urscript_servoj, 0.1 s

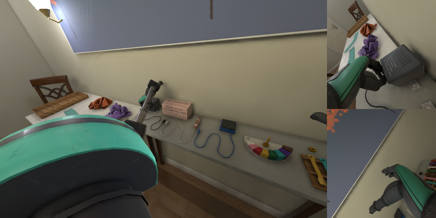R joints 23 16 -37 140 -20 -51 126, 466 25 1153, 51 85 16, 85 -52 4, 96, tips 15 -12 123, 21 106 124, 4 106 125, -13 107 122, -28 104 102. L joints 37 45 25 60 -14 -95 69, 383 753 867, 2 1 -100, 43 -90 0, 5, tips 15 -38 124, 25 -59 126, 6 -56 125, -10 -43 56, -22 -42 51. Torso joints 230. Base. Head 56 28. Camera 115 76 1301, 43 73 -54, 82 -57 -12
servoj([0.4040, 0.2769, -0.6495, 2.4435, -0.3456, -0.8892, 2.2059]) # right
rq_move(0) # right
set_thumb([0.015, -0.012, 0.123]) # right
set_index([0.021, 0.106, 0.124]) # right
set_middle([0.004, 0.106, 0.125]) # right
set_ring([-0.013, 0.107, 0.122]) # right
set_little([-0.028, 0.104, 0.102]) # right
servoj([0.6529, 0.7886, 0.4284, 1.0515, -0.2380, -1.6558, 1.2019]) # left
rq_move(242) # left
set_thumb([0.015, -0.038, 0.124]) # left
set_index([0.025, -0.059, 0.126]) # left
set_middle([0.006, -0.056, 0.125]) # left
set_ring([-0.010, -0.043, 0.056]) # left
set_little([-0.022, -0.042, 0.051]) # left
set_torso([0.230])
set_base([0.000, 0.000, 0.0000])
set_head([0.9687, 0.4944])

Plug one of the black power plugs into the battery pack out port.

servoj([0.6576, 0.7886, 0.4256, 1.0489, -0.2388, -1.6568, 1.2017]) # left
rq_move(255) # left
set_thumb([0.016, -0.045, 0.121]) # left
set_index([0.023, -0.056, 0.124]) # left
set_middle([0.006, -0.054, 0.123]) # left
set_ring([-0.010, -0.042, 0.059]) # left
set_little([-0.022, -0.041, 0.054]) # left
set_base([0.000, 0.000, 0.0008])
